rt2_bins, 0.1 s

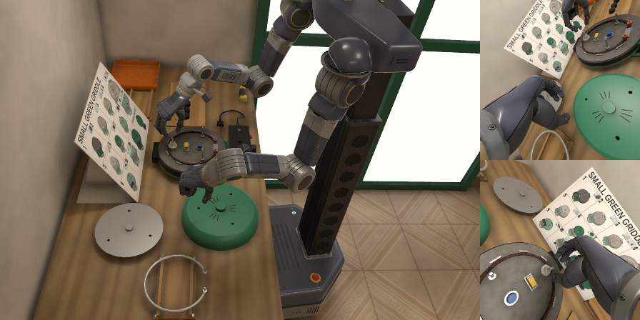R 511 -42 138, 0 0 -100, 93 36 -1, 28, tips 15 25 125, 24 69 125, 7 68 125, -10 40 66, -21 39 59. L 456 275 162, 0 0 -100, -71 71 0, 35, tips 15 -22 124, 24 -72 125, 6 -71 125, -10 -40 66, -21 -39 59. Base. Camera 548 1085 1092, -18 -70 -69, -98 17 8

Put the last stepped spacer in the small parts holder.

0 128 128 125 128 128 128 180 128 128 128 128 128 128 128 128 128 128 128 128 128 128 128 128 128 128 128 128 128 163 128 128 128 128 128 128 128 128 128 128 128 128 128 128 128 128 128 128
